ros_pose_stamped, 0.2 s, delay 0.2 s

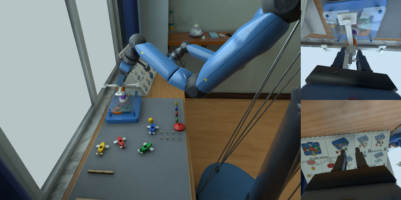R 647 -237 968, 67 33 -66, -44 90 0, 30. L 672 151 1061, 46 10 -88, -20 98 0, 36. Base. Camera 132 819 1502, 41 -73 -55, -88 -47 -4
right_pose: {position: {x: 0.6470, y: -0.2367, z: 0.9676}, orientation: {x: -0.208, y: 0.886, z: 0.094, w: 0.403}}
right_gripper: {position: 0.0296}
left_pose: {position: {x: 0.6722, y: 0.1514, z: 1.0612}, orientation: {x: -0.098, y: 0.966, z: 0.026, w: 0.239}}
left_gripper: {position: 0.0364}
base: {forward: 0.0000, left: 0.0000, turn_left: 0.000}

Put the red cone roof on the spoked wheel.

right_pose: {position: {x: 0.6469, y: -0.2367, z: 0.9678}, orientation: {x: -0.208, y: 0.886, z: 0.094, w: 0.403}}
left_pose: {position: {x: 0.6367, y: 0.1480, z: 1.0868}, orientation: {x: -0.051, y: 0.969, z: 0.014, w: 0.241}}
base: {forward: 0.0000, left: -0.0002, turn_left: 0.000}
